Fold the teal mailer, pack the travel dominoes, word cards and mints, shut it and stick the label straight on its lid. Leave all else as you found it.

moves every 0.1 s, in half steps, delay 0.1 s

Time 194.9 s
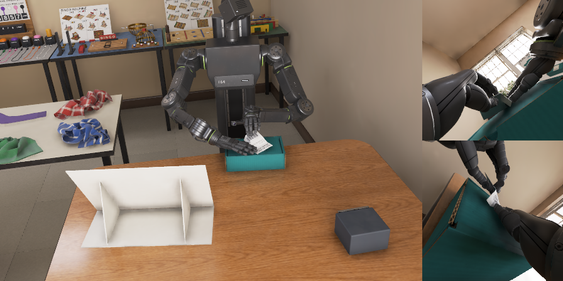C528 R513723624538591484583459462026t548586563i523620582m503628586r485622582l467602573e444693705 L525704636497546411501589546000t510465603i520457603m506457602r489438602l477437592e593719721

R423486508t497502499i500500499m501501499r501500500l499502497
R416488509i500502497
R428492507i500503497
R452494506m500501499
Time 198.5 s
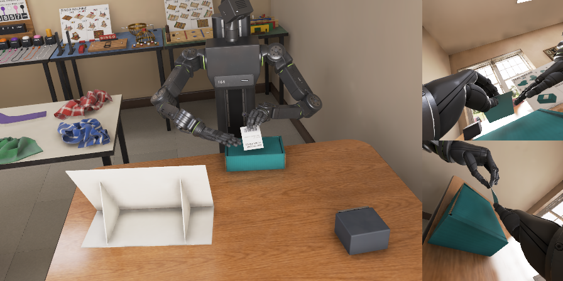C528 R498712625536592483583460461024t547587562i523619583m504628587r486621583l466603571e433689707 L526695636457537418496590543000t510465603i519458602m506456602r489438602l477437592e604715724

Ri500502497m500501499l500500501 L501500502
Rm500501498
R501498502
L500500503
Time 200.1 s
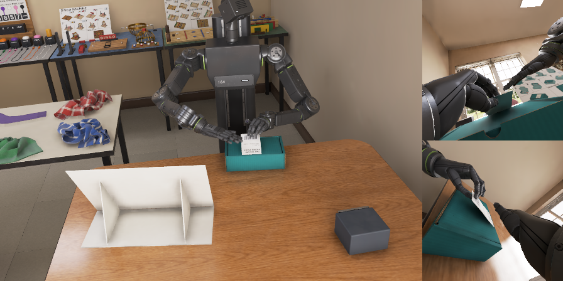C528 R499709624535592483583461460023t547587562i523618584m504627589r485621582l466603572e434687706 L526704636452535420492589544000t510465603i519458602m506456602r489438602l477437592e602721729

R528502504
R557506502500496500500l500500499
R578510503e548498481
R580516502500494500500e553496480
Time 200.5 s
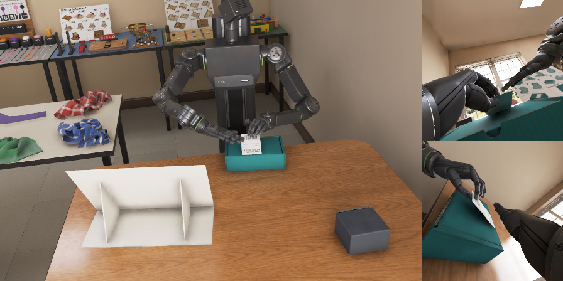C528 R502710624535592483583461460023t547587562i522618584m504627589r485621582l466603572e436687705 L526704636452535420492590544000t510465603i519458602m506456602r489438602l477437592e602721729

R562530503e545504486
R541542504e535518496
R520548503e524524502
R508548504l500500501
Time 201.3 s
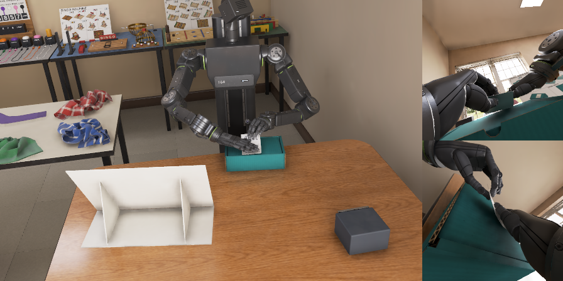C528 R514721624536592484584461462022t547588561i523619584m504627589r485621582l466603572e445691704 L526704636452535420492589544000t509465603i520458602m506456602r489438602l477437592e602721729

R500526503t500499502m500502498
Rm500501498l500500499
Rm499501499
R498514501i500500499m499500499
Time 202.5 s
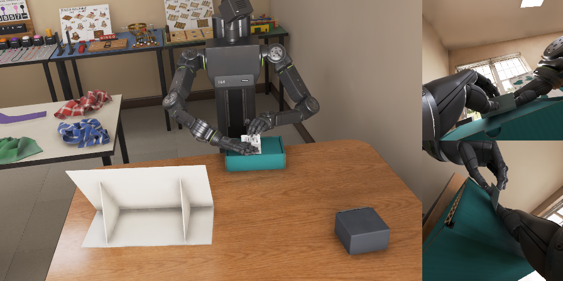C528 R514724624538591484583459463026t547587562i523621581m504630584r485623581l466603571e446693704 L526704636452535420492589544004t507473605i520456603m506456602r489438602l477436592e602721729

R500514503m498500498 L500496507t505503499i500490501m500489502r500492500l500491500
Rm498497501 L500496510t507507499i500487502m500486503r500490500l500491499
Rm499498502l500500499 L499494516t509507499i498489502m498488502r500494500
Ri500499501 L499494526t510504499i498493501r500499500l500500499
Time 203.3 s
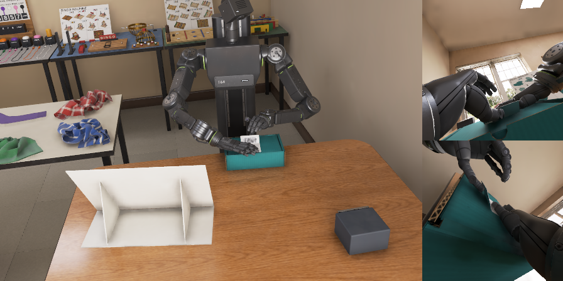C528 R514725624538591484584459463029t552585562i523622577m504631581r485621582l466603571e446694704 L526703640452535419492590543037t511489604i518439605m504439605r489430602l477429593e604721731

Rt495499504i499498504m499497505r500501499 L500494543t508492499r500505500l499501499
Rt493500505i499497505m500499502 L500494530t507491499r500504500l499500499
Rt492500505i499496505m501500500r500502498 Lt506491499r500504500l500503498
Rt491500505i499497504r500502497 Lt505491499l499502498
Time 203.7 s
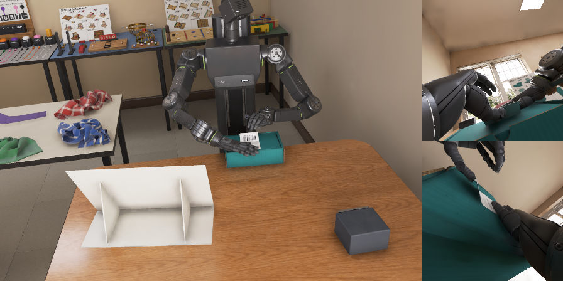C528 R514725624538591484584459463028t554585561i523623578m503628586r485621584l466603571e446694704 L526702646452535419492590543036t514487604i518439605m503439605r489436602l478435594e606722734

Rt490501505i498496505 Lt505491499l499500498
Rt490501505 Lt504491499l499499499
Rt489501505i498495506 L501498504503500500500
Rr500502498 L500498500514500502500t503492499e513480485
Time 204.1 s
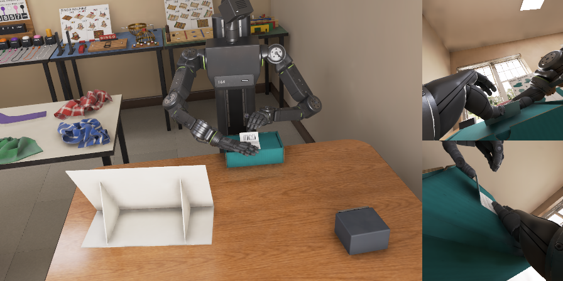C528 R514724624538591484584459463028t552585562i523623578m504628586r485620584l466603571e446694704 L526702646452535419492590543031t515483604i518439605m503439605r489438602l477437592e606722734

Rt489501505i498494507 L500498497527500502500
Rt489501505i498494507r500502497 L501500494538500501500t502494499
Rt489501504i498493508 L501502492544500502500t498502500
Rt491500504r500501498 L500504490546502500500t496506501
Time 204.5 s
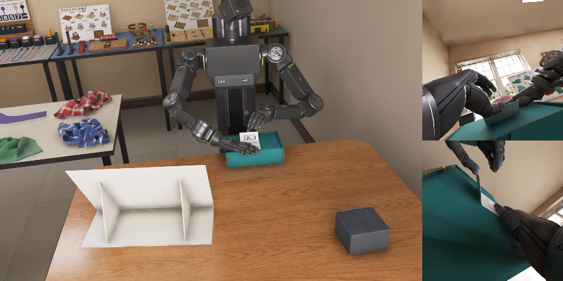C528 R514724624538591484584459463026t546587563i522622579m504628586r485622582l466603571e446693704 L526702646452542423491585552025t517476603i518439605m503439605r489438602l477437592e608718731

Rt493500503r500501499 L500504487546502500500t495507501
Ri499493508r500502498 L500504490546502500500
Rt496499503i499492508 L500502490546500500500t499502500
Rt497499503r500502498 L500502493546500500500
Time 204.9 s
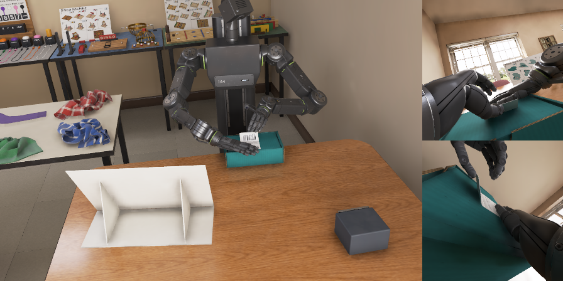C528 R515724624538591484584459463025t543588563i522622579m504628586r486621583l466603571e446693704 L526703645451559436491570571031t513483604i518439605m503439605r489438602l477437592e610711725

L500502490546500500500e503454458
Rt498499502i499491509 L500504493543500500500e502456463
R497512500t499499502 L500502493536500501500
L500500497526500501500
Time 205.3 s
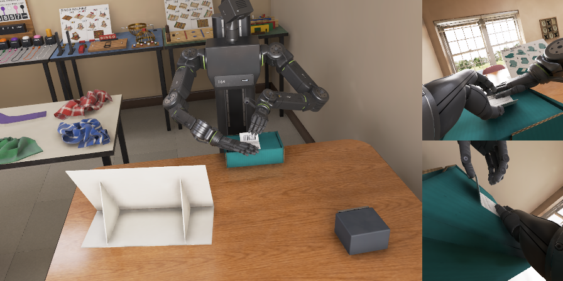C528 R515724624538591484583459463025t543588563i523622579m504628586r486622582l466603571e446694704 L526704644451573452491550586032t513483604i518439605m503439605r489438602l477437592e611705719

hold
Rt499499502
Rt500499502i498491510 L500500500
hold
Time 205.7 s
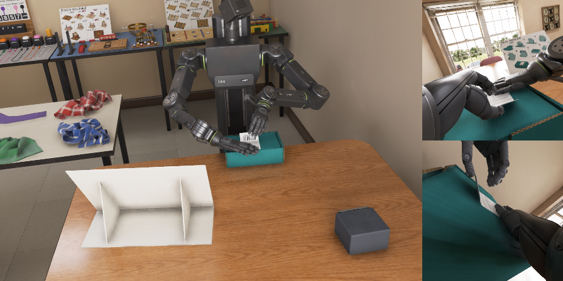C528 R515724624538591484583459463025t543588563i523622579m504628586r486622582l466603571e446693704 L526704644451577460491541591032t513483604i518439605m503439605r489438602l477437592e610702716

Rt501499501i498490511
Rt502499501
Ri497489511
Rt502498501 L499502498
Ri497488511
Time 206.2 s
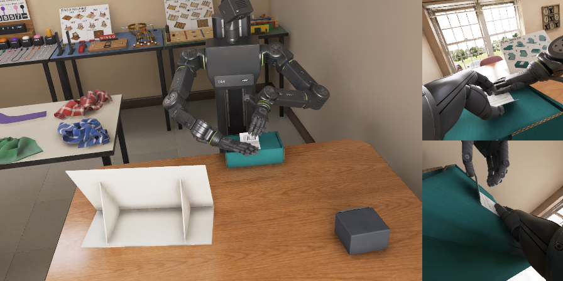C528 R514724624538591484583459463025t545588563i523622580m504628586r486622582l466603571e446693704 L526704644451578460491541591032t513483604i518439605m503439605r489438602l477437592e610702716

Rt503498501
L499500498
Rt504498501i497488512
hold
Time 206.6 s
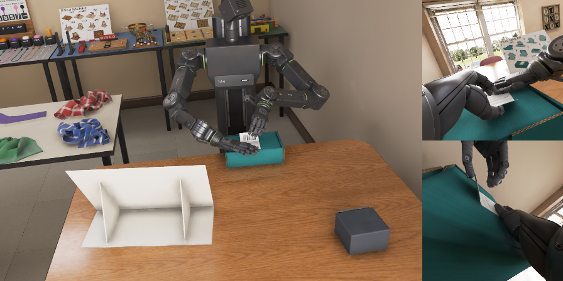C528 R514724624538591484583459463025t545588563i523622579m504628586r486622582l466603571e446693704 L526705643451578460491541591032t513483604i518439605m503439605r489438602l477437592e610702716

Ri496488512
Ri496487512 L500500503
Ri496487513 L499500506
Ri496486513 L500500510
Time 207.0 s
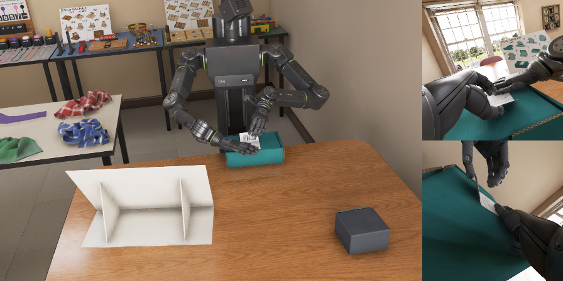C528 R514724624538591484583459463025t545587563i523622580m504628586r486622582l466603571e446693704 L526705643451578460491541591032t513483604i518439605m503439605r489438602l477437592e610702716

Rt504498501 L498500511
L500500513
Ri496486513 L500502513
Rt501499501i496485513 L500502513
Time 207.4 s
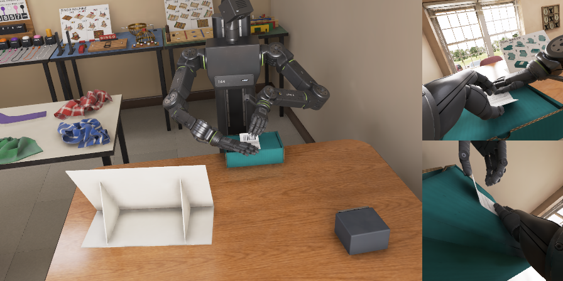C528 R515724624538591484583459463026t547587563i523621580m504628586r486622582l466603571e446693704 L526705645451578460491541591032t513483604i518439605m503439605r489438602l477437592e611702717

Rt501499500 L498502514
L498500514
Rt503499500i496485514 L497502512
Rt505498500 L498502511
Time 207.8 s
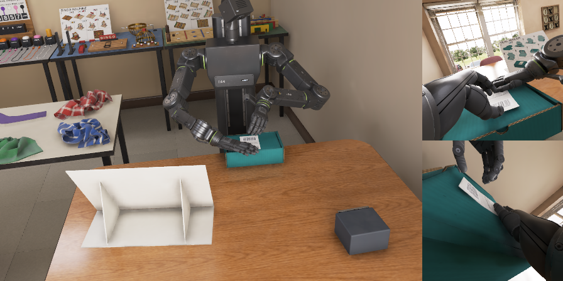C528 R515724624538591484583459463026t547587562i522621580m504628586r486622582l466603571e446693704 L526705647451577460491541591032t513483604i518439605m503439605r489438602l477437592e611703718

L497502512
Rt502499500i496484514 L498500511
Rt501499501
Rt500500501
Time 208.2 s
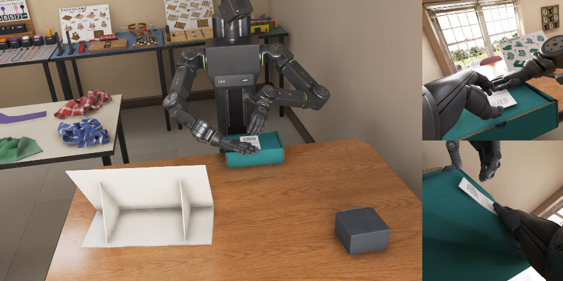C528 R515724624538591484583459463026t549586562i522621580m504628586r486622582l466603571e446693704 L526705649451578460491541591032t513483604i518439605m503439605r489438602l477437592e611703718

Rt499500501i496484514
Ri496483514
Rt497500500
R497512500 L498500504497500500500
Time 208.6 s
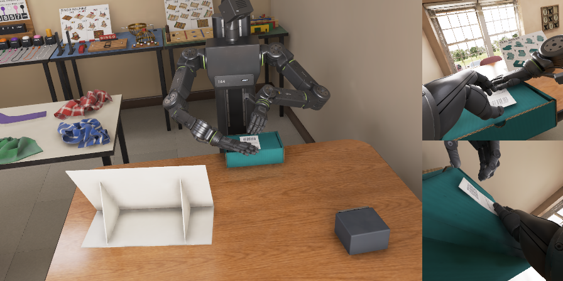C528 R515724624538591483583458463026t548586563i522621581m504628586r486622582l466603571e446693704 L526705649451578460491541591032t513483604i518439605m503439605r489438602l477437592e612703718

R497502500501500504500t499500500i497483515 L497500522479500499500
R498488501t501499500 L497502542459500499500
R498476501501500502500t498501500 L497508552443500498500e514552565
R500470503t500501500 L498518550435500497500e510562576
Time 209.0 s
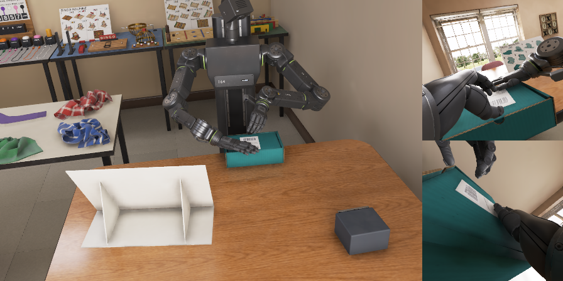C528 R515723624538591483583458464025t547586562i522618584m504628586r486622582l466603571e446693704 L526705652451572451491551585032t513483604i518439605m503439605r489438602l477437592e612706721

Rt501501500i498486511 L499530538430500498500e500566583
R497486502t501500500 L499542528432500496500e490570586
Ri499493504 L499542516439502496500e482562572
R497498502500500500500i500497502 L500538500451502495500e479548551
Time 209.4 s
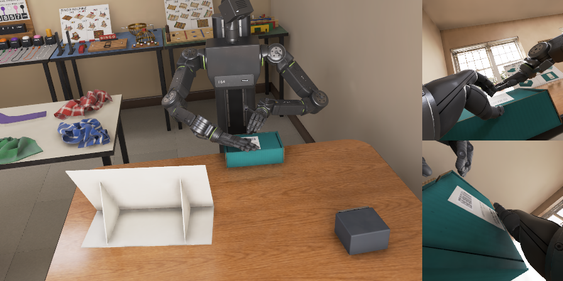C528 R515720624538591484583459464019t547587562i520608593m504628586r486622582l466603571e445692704 L527709657452551428491578562032t513483604i518439605m503439605r489438602l477437592e613715733

Ri500499500 L500526480468502497500e477528520
Ri501500500 L501516462
Ri501502498 L501506449t500499500
Ri502503498 L502502443t499499500
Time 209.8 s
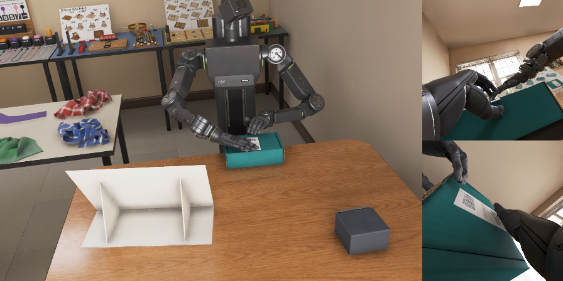C528 R515720624538591484583458463019t547587562i520608592m504628586r486622582l466603571e445692704 L527712653452538421493588547032t514483604i518439605m503439605r489438602l477437592e610721738

Ri501504497 L504500442
Ri501507494 L502498450t498499500
Ri501507493 L502490489
Ri501507493 L504478532502500499500e520490507
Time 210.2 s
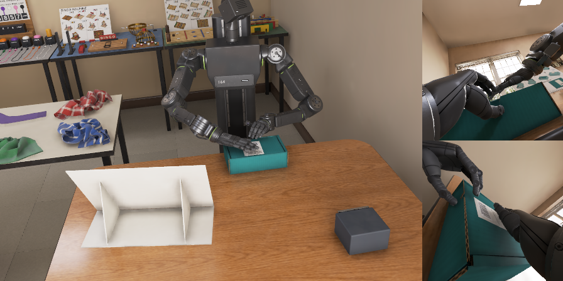C528 R515720624538591484583459464022t547587562i522614588m504628586r486622582l466603571e445692704 L527712644452538421492588547032t513483604i518439605m503439605r489438602l477437592e607721735

Ri501505495 L518454564507500500500e548472514
L536428573516500501500e570450510
Ri500501499 L550406570521500501500t501500500e584428504
L557398565523500500500e584414499
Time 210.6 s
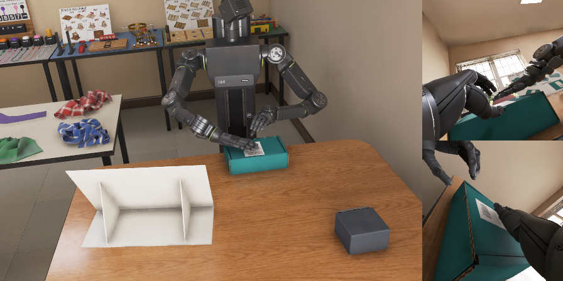C528 R515720624538591484583459464025t547587562i523621581m504628586r486622582l466603571e445692704 L530705653452541422492586551031t512482604i518439605m503439605r489438602l477437592e613718736

L544420547517500499500
hold
hold
hold
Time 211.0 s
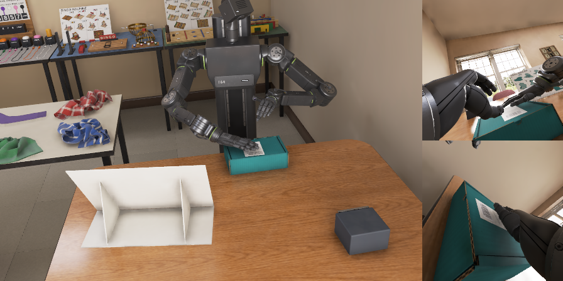C528 R515720624538591484583459464025t547587562i522620581m504628586r486622582l466603571e445692704 L537694660452548426492581558031t513482604i518439605m503439605r489438602l477437592e624706736

hold
R500498503
L500498503
hold
L499496506
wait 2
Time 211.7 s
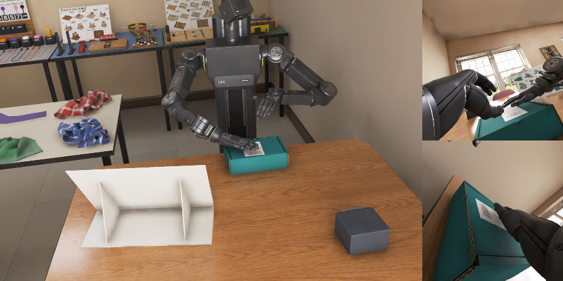C528 R515720624538591484583459464025t547587562i522620581m504628586r486622582l466603571e445692704 L537694660452548427492581558031t513482604i518439605m503439605r489438602l477437592e624706736

hold
hold
R503506490500494503500
R507514480501488504500
R508522481501486504500
